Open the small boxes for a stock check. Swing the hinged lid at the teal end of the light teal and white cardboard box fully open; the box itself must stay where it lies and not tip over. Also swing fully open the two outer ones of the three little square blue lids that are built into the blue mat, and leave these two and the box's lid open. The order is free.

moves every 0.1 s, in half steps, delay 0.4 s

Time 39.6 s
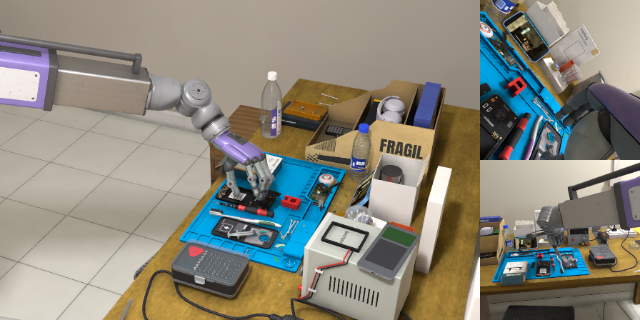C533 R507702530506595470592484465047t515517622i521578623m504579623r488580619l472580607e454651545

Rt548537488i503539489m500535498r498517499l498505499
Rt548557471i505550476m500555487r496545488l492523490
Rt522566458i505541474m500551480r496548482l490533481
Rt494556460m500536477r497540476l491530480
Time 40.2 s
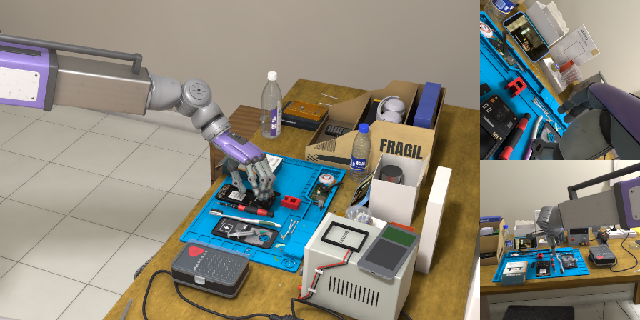C533 R507702530506595470592483465050t543530621i522598620m504592624r487585620l472582606e454651545

Rt495497507i501495505m500485511r500495505l500500499
Rt493488513i502487512m501432524r502458523l502481513
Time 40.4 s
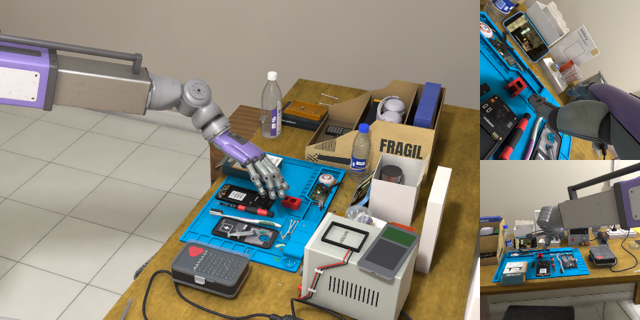C533 R507702530506595470592483465045t573571597i525630603m504631613r484620611l466601599e454651545

Rt486482516i502476519m501393493r506409510l510442516
Rt475483513i502480514m501405465r508400470l517421492
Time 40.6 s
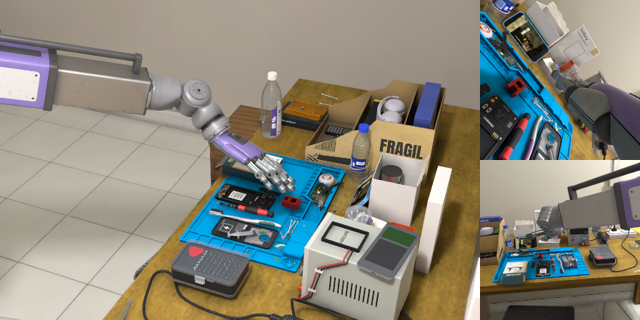C533 R507702530506595470592483465027t562601574i527638595m504646601r483637597l461616586e454651545

Ri501488507r507431455l516434467
Rt485495502i500496502r503474461l513467464
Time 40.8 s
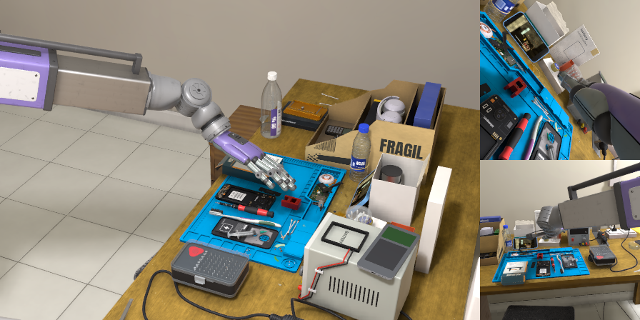C533 R507702530506595470592483465024t558602577i527637596m504644603r483638596l461617585e454651545

Rt493494496i500496502m500496491l506491480
Rt501492497m500498492r500499497l502498493
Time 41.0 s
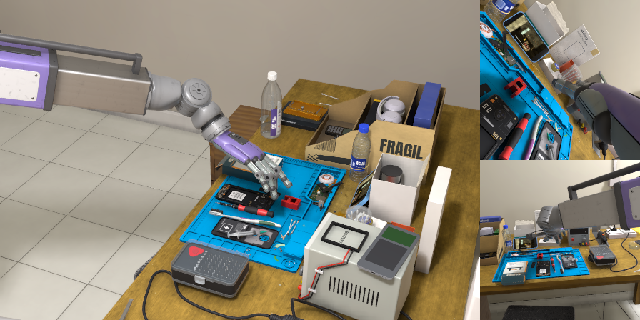C533 R507702530506595470592484465000t556589588i528626606m505582623r485595618l465595599e454651545

R504510493t500498499r500500497
R515532484t500497500
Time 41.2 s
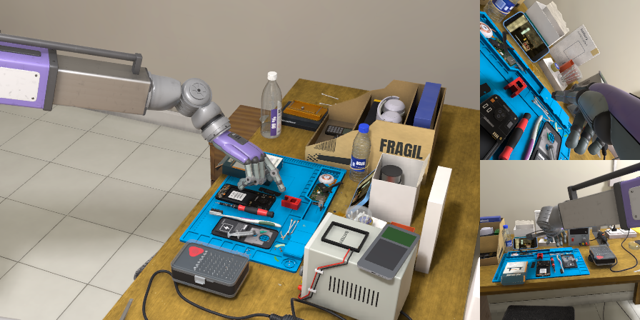C533 R507702530506595470592483465000t541586599i529614613m505533587r491531586l475538586e454651545

R524548478l501500499
R528552475498498499500t500498500
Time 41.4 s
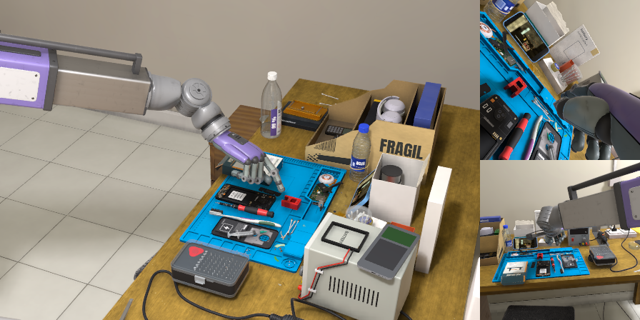C533 R507702530506595470592483465000t533583595i529613614m505530581r492526571l480529567e454651545

R523550479
R514542490
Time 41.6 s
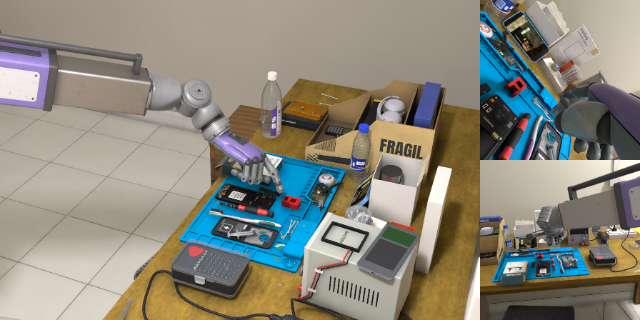C533 R507703530506595470592483465000t533580594i529611615m505529576r492526571l481528565e454652545

R505532496
R501522498
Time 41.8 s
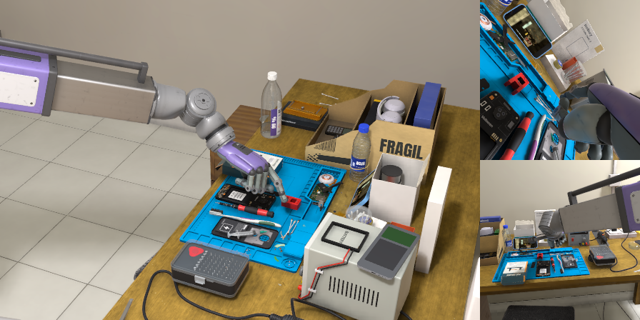C533 R510708528506595470592484465000t533579594i529611615m505529575r492526569l481528564e457656543

R504512498
R504506498
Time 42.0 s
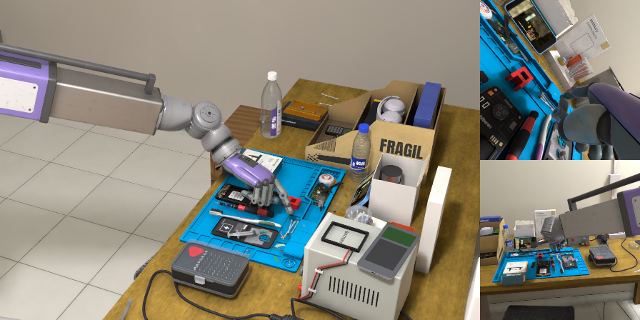C533 R513714525506595469593483466000t533578594i529611615m505529575r492526569l481528564e460661541

R504502498
R504498498
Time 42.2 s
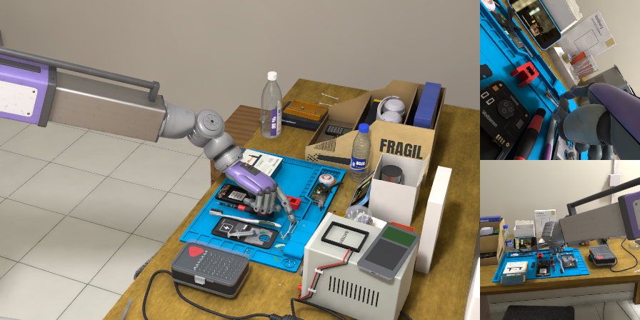C533 R514718525506595469593483466000t533578594i529611615m505529575r492526569l481528564e461665541

R504496498i500501500
R504494498
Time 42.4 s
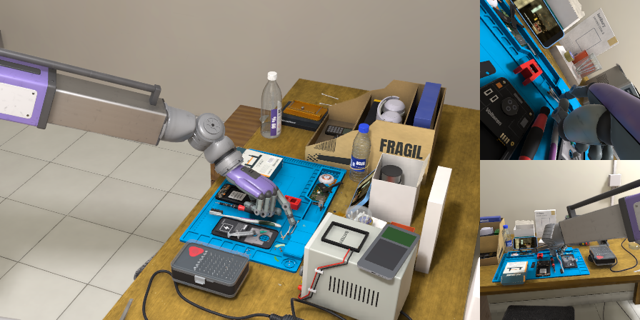C533 R514720524506595469593483466000t533578594i529610615m505529575r492526569l481528564e461666541

R504490498
R507486497i499504498
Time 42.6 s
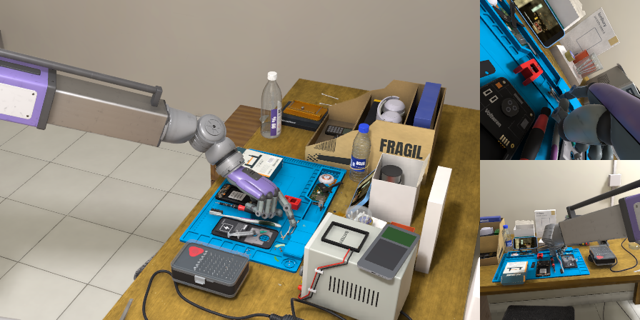C533 R515720524506595469593483466000t533578594i529609616m505529575r492526569l481528564e462667540

R508484496i499504498
R511482495
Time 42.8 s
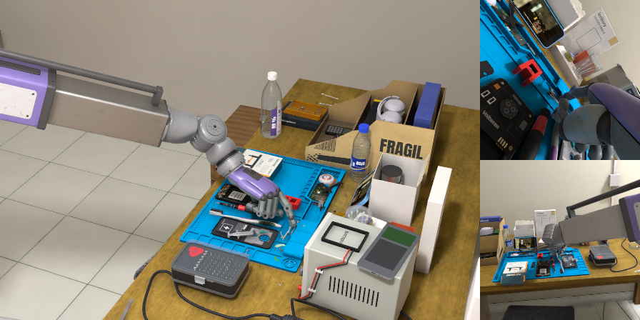C533 R515720524506595469593483466000t533578594i529608617m505529575r492526569l481528564e462667540

R516480494i500508497
R519480493
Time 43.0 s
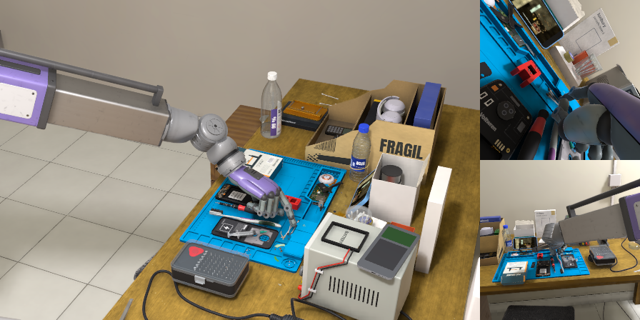C533 R516719524506595469593483466000t533578594i529606618m505529575r492526569l481528564e462666540

R523482491i501501500
R524484489
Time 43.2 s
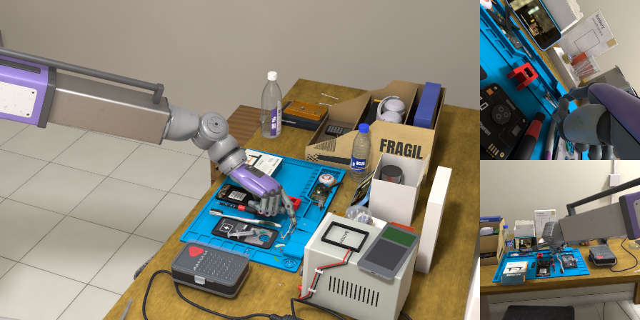C533 R516718524506595469593483466000t533578594i529604618m505529575r492526569l481528564e463665540

R525486490
R524490489i500499500
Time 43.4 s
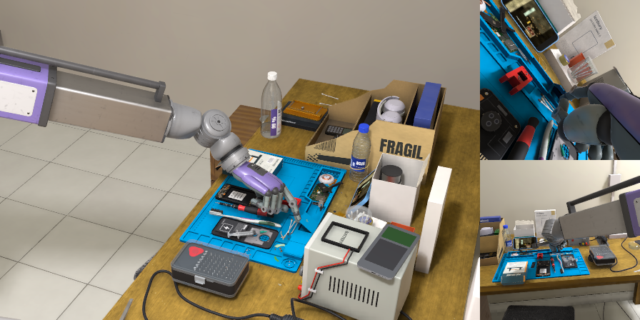C533 R518716523506595469593483466000t533578594i528610616m505529575r492526569l481528564e465663539

R521496490
R517500492
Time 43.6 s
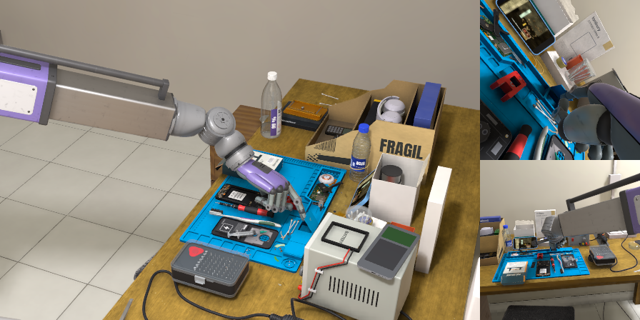C533 R520714522506595469593483466000t533578594i529611615m505529575r492526569l481528564e467662538

R512500496
hold
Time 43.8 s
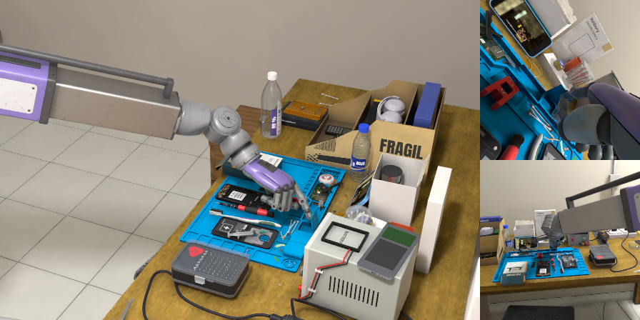C533 R523712521506595469593483466000t533578594i529611616m505529575r492526569l481528564e470660537

R500500500i500501500
hold
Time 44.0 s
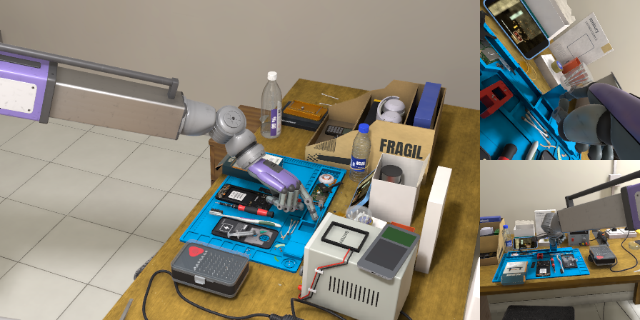C533 R526712519506595469593483466000t533578594i529610616m505529575r492526569l481528564e472660536

Ri500502499
R492492502
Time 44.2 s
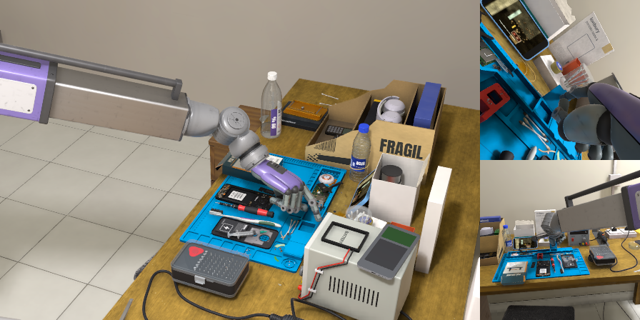C533 R527712519506595469593483466000t533578594i529609616m505529575r492526569l481528564e474660536

R478478507i500503499
R460472507i500501500
R442478497
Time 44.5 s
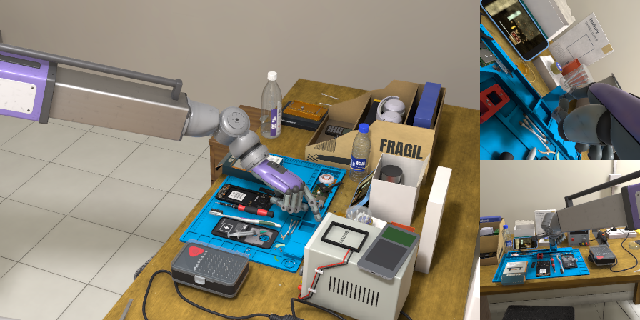C533 R527712519507595469593483466000t533578594i529609616m505529575r492526569l481528564e474661536

R432488484i500499500
R430498468
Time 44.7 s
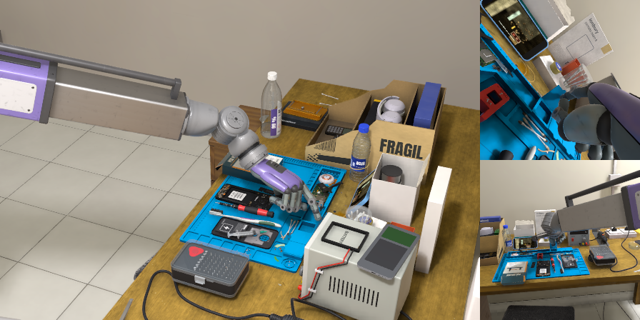C533 R526711519506595469593483466000t533578594i529610615m505529575r492526569l481528564e473660536

R433506456
R438510449
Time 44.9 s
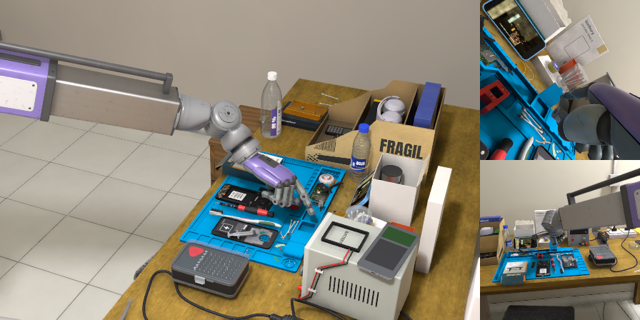C533 R521709520506595469593483466000t533578594i529611615m505529574r492526569l481528564e469658537

R454508457
R477504477
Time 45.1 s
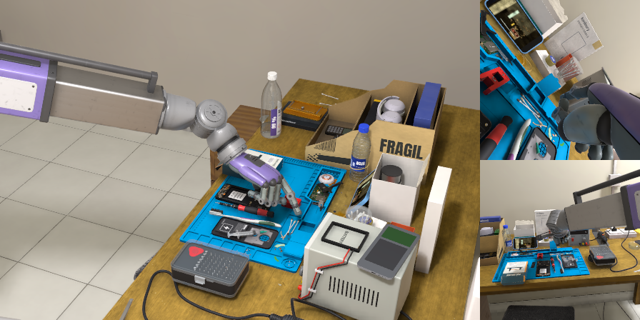C533 R514708517507595469593483466000t533578594i529610616m505529574r492526569l481528564e462656535

hold
hold
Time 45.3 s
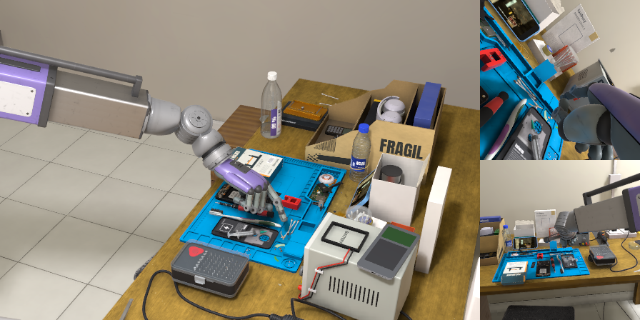C533 R507709513507595469593483466000t533578594i529610615m505529574r492526569l481528564e455657531

hold
R512514496
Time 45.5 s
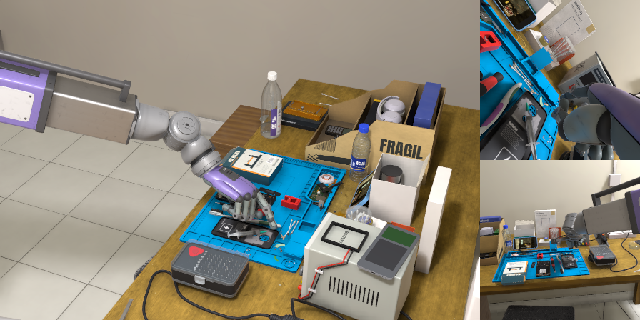C533 R503710508507595470593483466000t533578594i529610615m505529574r492526569l481528564e449657527

R522530493
R519536493502502501500
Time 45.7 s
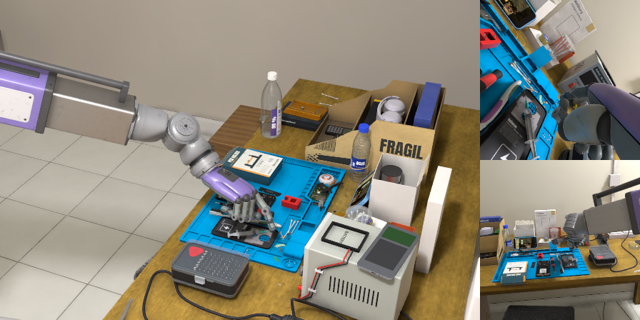C533 R502710508506595469593483466000t533578594i529610615m505529574r492526569l481528564e449657526

R509534497
R503528499
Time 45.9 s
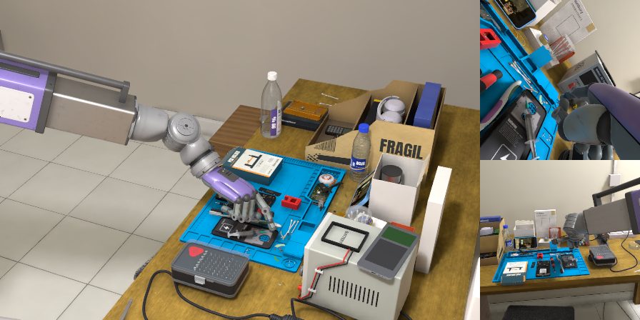C533 R503710508506595469593483466000t533578594i529610615m505529574r492526569l481528564e449657526

R503518499
R504508498
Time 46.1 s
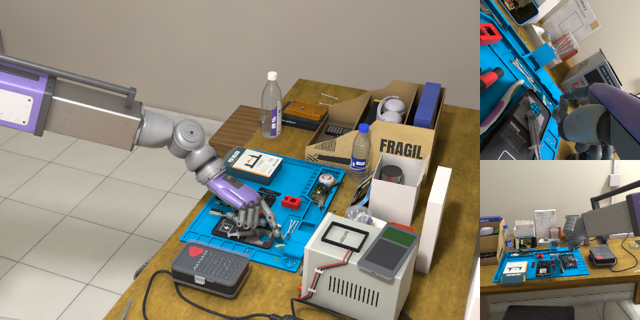C533 R505714507506595469593483466000t533578594i529610615m505529574r492526569l481528564e452660526

R506504499
R506500499
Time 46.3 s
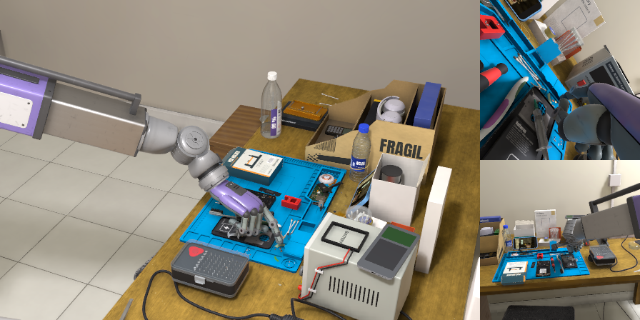C533 R506718507505595470592484465000t533578594i529610615m505529574r492526569l481528564e453663525

R504498498
R504494498i500501500
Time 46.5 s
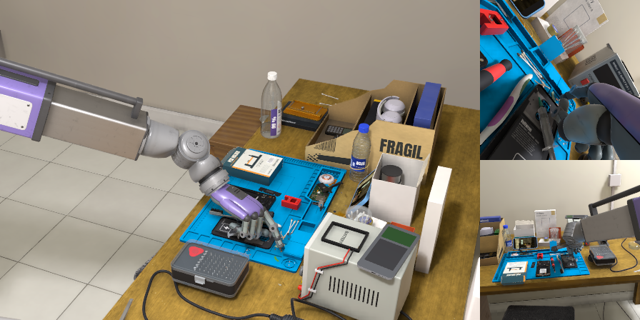C533 R507720507505595470592484465000t533578594i529610615m505529574r492526569l481528564e454665525

R504492498i500501500
R504488498i500503499
